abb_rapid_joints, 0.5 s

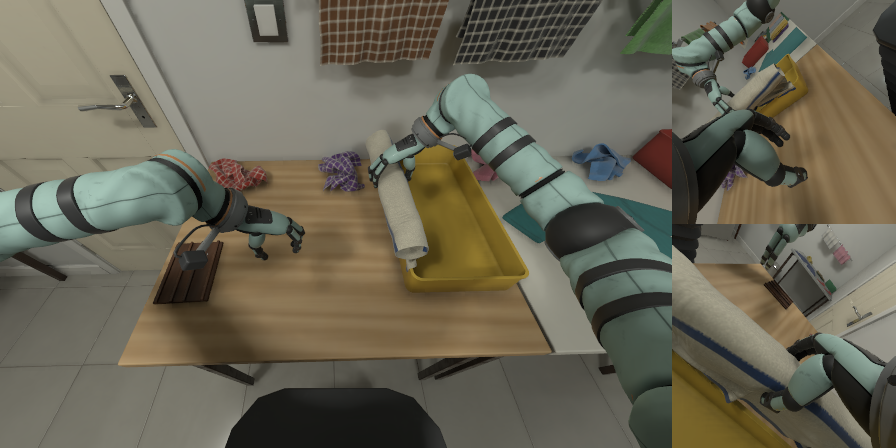R joints 71 39 -37 67 127 -104 -24, 584 -129 156, 0 -1 -100, -3 100 -1, 51, tips 13 10 104, 18 73 105, 4 74 105. L joints 67 69 -54 131 101 -67 25, 393 102 161, 0 0 -100, -34 94 0, 43, tips 13 -11 105, 18 -67 106, 3 -67 106. Torso joints 225. Base. Head 0 43. Camera 153 -1 542, 62 0 -78, 0 -100 0
T_ROB_R: MoveAbsJ [71.4,39.1,-36.6,67.4,126.5,-103.9,-24.4], vmax, fine, tool0;
T_ROB_R: g_MoveTo 50.8;
T_ROB_R: Set_thumb [13.0,10.2,104.1];
T_ROB_R: Set_index [17.9,73.3,105.3];
T_ROB_R: Set_middle [3.7,73.9,104.9];
T_ROB_L: MoveAbsJ [67.2,68.6,-54.0,130.9,101.1,-66.9,24.9], vmax, fine, tool0;
T_ROB_L: g_MoveTo 43.4;
T_ROB_L: Set_thumb [12.9,-11.1,104.5];
T_ROB_L: Set_index [17.9,-67.2,105.7];
T_ROB_L: Set_middle [3.1,-67.2,105.7];
Set_torso [225.1];
Set_base [0.0,0.0,0.0];
Set_head [-0.1,43.0];

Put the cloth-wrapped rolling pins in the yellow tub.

T_ROB_R: MoveAbsJ [71.4,39.2,-36.6,67.6,126.7,-103.9,-24.2], vmax, fine, tool0;
T_ROB_R: g_MoveTo 35.8;
T_ROB_R: Set_thumb [14.0,30.1,101.2];
T_ROB_R: Set_index [17.7,58.9,104.4];
T_ROB_R: Set_middle [3.6,66.2,104.0];
T_ROB_L: MoveAbsJ [67.2,68.6,-54.0,131.0,101.0,-66.9,25.1], vmax, fine, tool0;
T_ROB_L: g_MoveTo 43.3;
T_ROB_L: Set_thumb [13.2,-11.3,104.5];
T_ROB_L: Set_index [17.9,-67.4,105.7];
Set_base [1.0,-5.0,0.0];
